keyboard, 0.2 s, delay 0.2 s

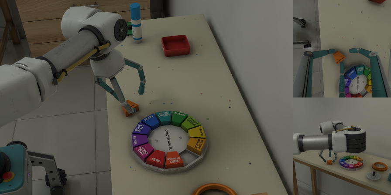R -83 699 800, 27 94 21, 90 -17 -41, 55, tips 0 -34 199, 29 17 199, -29 17 200. Camera 1513, -4 65 76, 100 6 0

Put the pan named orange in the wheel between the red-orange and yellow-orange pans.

> x9 thumb 0 -1 0 index 1 0 0 middle -1 1 0
